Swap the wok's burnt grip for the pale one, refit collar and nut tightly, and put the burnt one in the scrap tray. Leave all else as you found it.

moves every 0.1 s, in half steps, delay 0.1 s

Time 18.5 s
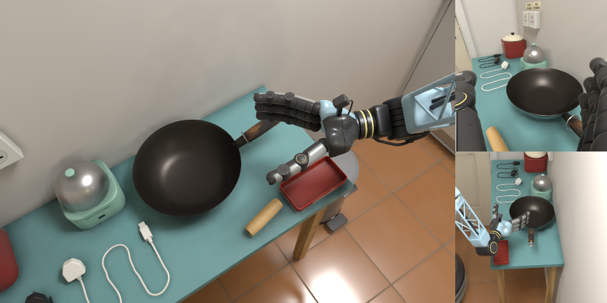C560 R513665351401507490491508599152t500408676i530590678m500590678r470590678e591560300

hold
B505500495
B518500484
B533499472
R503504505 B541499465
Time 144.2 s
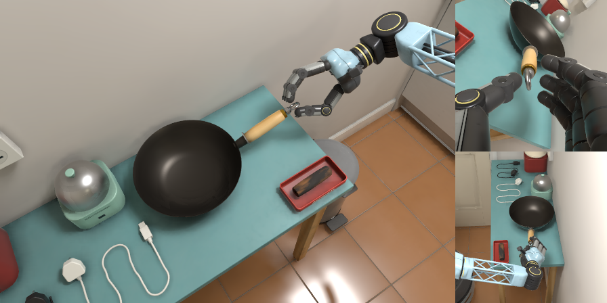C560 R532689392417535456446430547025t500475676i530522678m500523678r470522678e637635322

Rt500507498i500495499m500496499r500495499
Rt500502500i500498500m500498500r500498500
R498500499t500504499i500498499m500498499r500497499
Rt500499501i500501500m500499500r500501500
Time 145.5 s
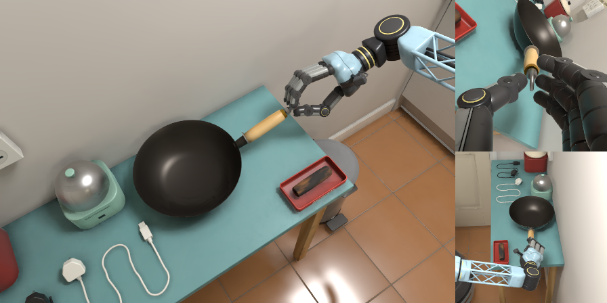C560 R533690391416535457446432550010t500483676i530516678m500516678r470516678e639635320

R501498498451522475500t500506498i500497499m500497499r500497499
R500500500431528465500t500501500i500500501m500499500r500499500
R498498499419534458500t500501500i500500501e479450515
R498500499413536456500t500498501i500499501m500500501
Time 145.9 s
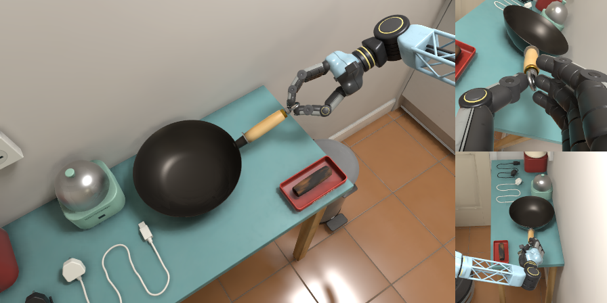C560 R533690391416535457448475582007t500485675i530516678m500515678r470514678e636626322

R498498499413536456500
R498498499415534457500t500498500m500499500
R498498499417534457500t500499500
R500498500419534458500m500498499
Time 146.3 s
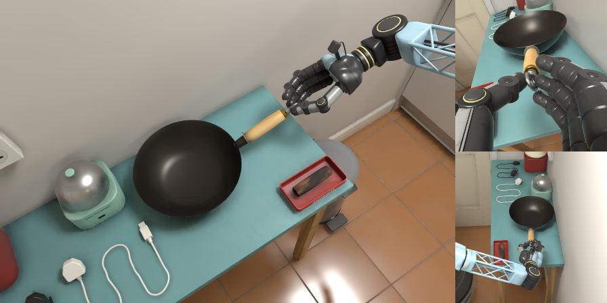C560 R533690391416534457474543586009t500483676i530514679m500516679r470514678e630615325

R498498499417534457500
R498500501417534457500e463462512
R498500501417534457500
R500498500417534457500
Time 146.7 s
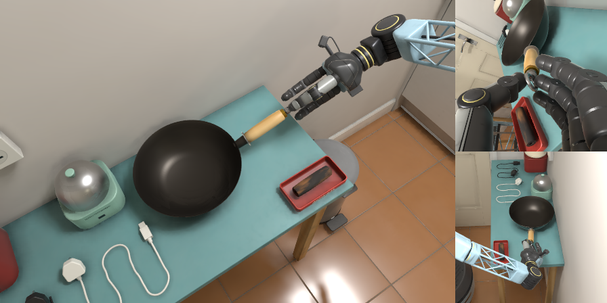C560 R533690391416534457512587547009t500482676i530514679m500515678r470514678e622606327

R498498499417534457500m500498499
R498500499419534458500t500501500m500497499
R498500499421534458500
R498500499422532461500e467478507
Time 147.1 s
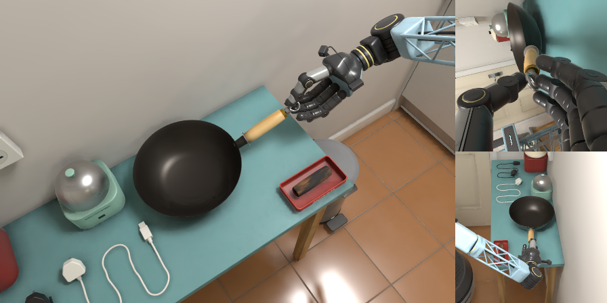C560 R533690391416535457541591493010t500482676i530514679m500516678r470514678e616600329

R498500499422532461500t500502499
R500502500420532460500m500496499
R498500499421532458500
R498500499421532458500
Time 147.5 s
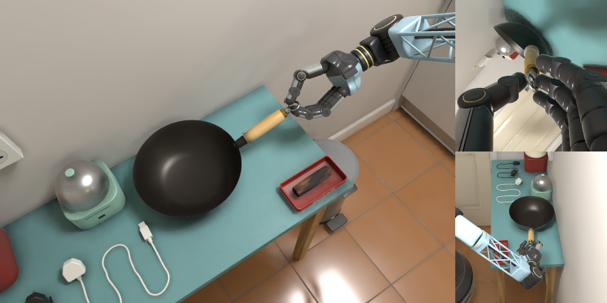C560 R532690392416534457555549432008t500483676i530514679m500515678r470514678e606595331

R498500499421534458500t500501500
R498502499437526467500t500497500i500504500m500500499r500503500
R501500498473512486500t500493500i500507499m500505499r500507500
R501500498507496504500t500488500i500510500m500510499r500510500
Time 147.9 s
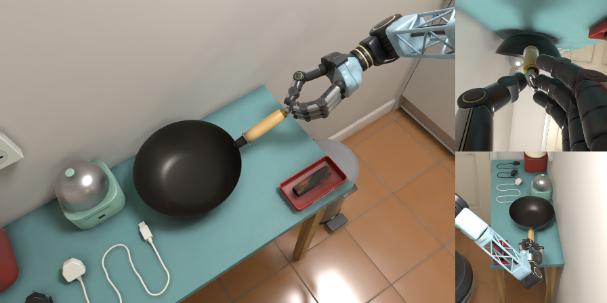C560 R532690391416535457547504412009t500482676i530516678m500515678r470516678e600592332

R501498498531486515500t500486500i500511500m500515500r500512500
R500500500549480525500i500511500m500513500r500511500e531512494
R502500501565474534500m500508501r500507500
R502500501576468539500
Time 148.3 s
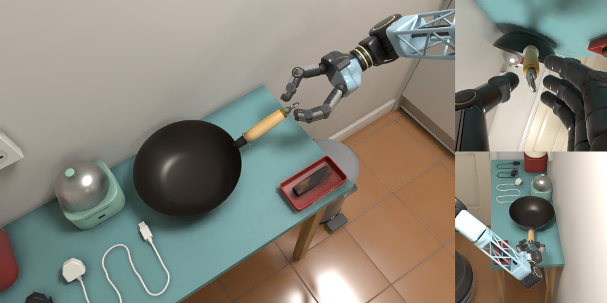C560 R532690391416535457554539426038t500468676i530529678m500530677r470529678e605594331

R500500500578468539500
R500500500578468539500
R502500501579468542500
R502500501581466542500
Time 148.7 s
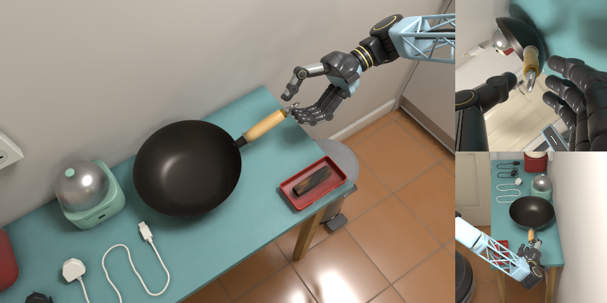C560 R532690391416535458548584475040t500467676i530531678m500531678r470530678e612598330

R500500500581466542500e543530489
R500498500582466540500
R502500499582466540500
R500500500581466542500e541538487
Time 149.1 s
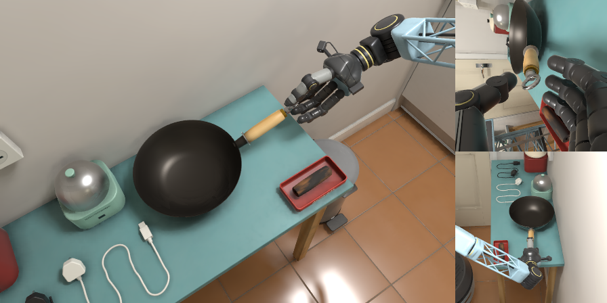C560 R532690391417535457518590538040t500467676i530531678m500531678r470530678e620604328

R500500500581466542500
R502500501583466543500
R500498500583466543500t500502500i500498500m500498500r500498500
R500500500585466543500t500505500i500495500m500494500r500495500e537548488
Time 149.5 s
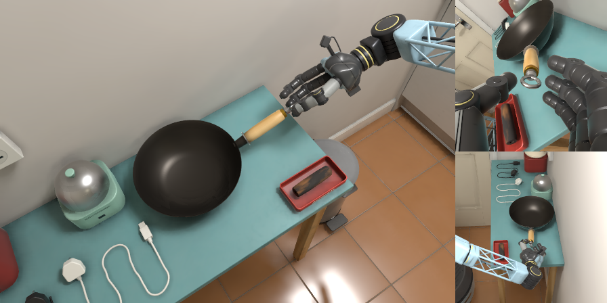C560 R532690391416535457479552583040t500467676i530531678m500531678r470530678e628613325

R500500500585464543500t500509500i500491500m500491500
R501500498585464543500t500505500i500495500m500495500r500495500
R500500500585464543500t500505500i500495500m500495500r500495500e529558487
R500500500585464543500t500504500i500496500m500497500r500495500
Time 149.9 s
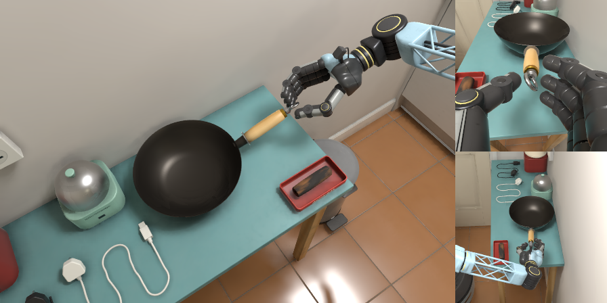C560 R532690391417535457453494588026t500474676i530524678m500524678r470525678e633621323

R502500501583466543500t500502500i500499500m500498500r500499500
R500500500558476529500r500499500
Rt500502500i500499500m500499500r500499500
R498500499503498503500t500508498i500496499m500496499r500496499
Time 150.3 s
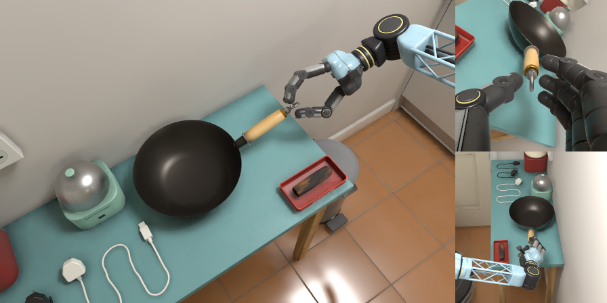C560 R532690391417535457445443561022t500476676i530522678m500522678r470522678e638632321

Rt500501500i500498500m500499500r500498500
hold
R502500501502500501500t500501501i500498501m500497501r500497501
R504500501504498501500t500503500i500496500m500496500r500496500
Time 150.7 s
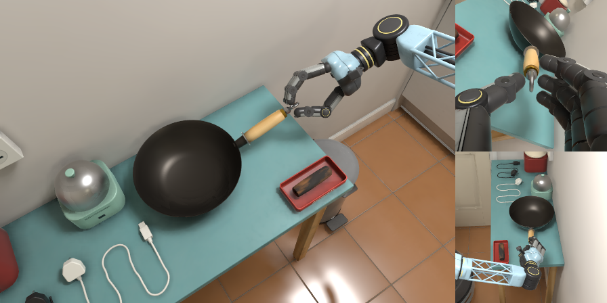C560 R532690391416534457445442560018t500479676i530520678m500520678r470520678e638632321

R504500501502500501500t500504500i500495500m500495500r500495500
R500498500496502499500t500504499i500497499m500497499r500497499
R499498498495502496500t500500501i500499500m500499500r500499500
R500500500493502496500t500501500m500499500
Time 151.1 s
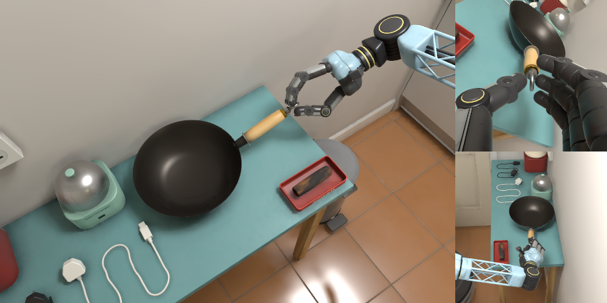C560 R533690391416535457445443561009t500482675i530516678m500515678r470515678e638632321

R500500500484508491500t500506498i500497499m500497499r500497499
R500500500469514485500t500501500i500501500m500499500r500501500
R499498498447522474500t500505498i500498499m500498499r500498499e490472507
R498500499427530464500t500498501i500501501m500501501r500501501
